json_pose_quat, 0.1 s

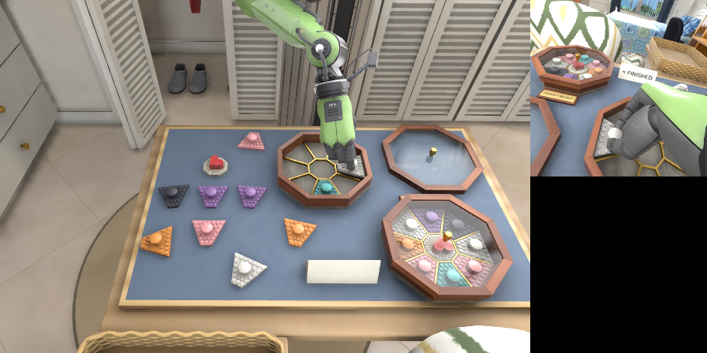R 346 -327 54, 26 23 -94, 69 -72 1, 8, tips 16 31 124, 15 61 125, 7 45 62, -10 43 56. Base. Camera 668 -780 604, -53 39 -75, 58 81 1
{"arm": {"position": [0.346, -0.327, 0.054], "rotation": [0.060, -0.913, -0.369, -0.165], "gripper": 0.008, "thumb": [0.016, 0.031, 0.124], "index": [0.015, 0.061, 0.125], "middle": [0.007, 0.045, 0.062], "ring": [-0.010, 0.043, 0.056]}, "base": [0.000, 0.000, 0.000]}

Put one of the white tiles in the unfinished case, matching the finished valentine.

{"arm": {"position": [0.346, -0.328, 0.052], "rotation": [0.060, -0.913, -0.369, -0.164], "gripper": 0.000, "thumb": [0.017, 0.041, 0.121], "index": [0.017, 0.052, 0.122]}}
